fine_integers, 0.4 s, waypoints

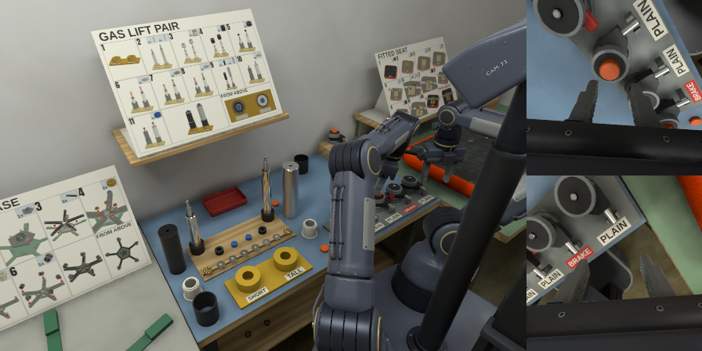R 212 -423 871, 0 0 -100, -63 -78 0, 61. L 321 -266 856, 15 12 -98, -63 78 0, 38. Base. Camera -136 539 1507, 65 -51 -56, -63 -77 -4
21178,-42336,87074,29598,-10519,-49,6080,32055,-26645,85649,-9856,27892,883,3800,0,0,0

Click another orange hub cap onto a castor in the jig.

23067,-34040,86140,30093,-8949,-63,6080,34348,-17780,86370,-16031,25523,1135,3800,10,9,1
